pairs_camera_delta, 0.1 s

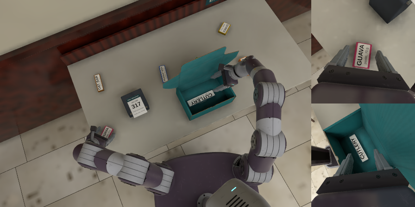R 303 -103 1285, -52 30 80, -8 -95 31, 63. L -268 158 1358, 30 -33 90, 91 38 -17, 79. Base. Camera 2119, -6 -31 -95

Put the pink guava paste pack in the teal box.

R: position x=+21 y=-17 z=+0 rotation rx=+1.1 ry=+3.1 rz=+13.1 | L: position x=+1 y=-1 z=+4 rotation rx=-0.2 ry=-0.1 rz=-0.4 grip=-3 | base forward=+0 left=+0 turn_left=+0.0
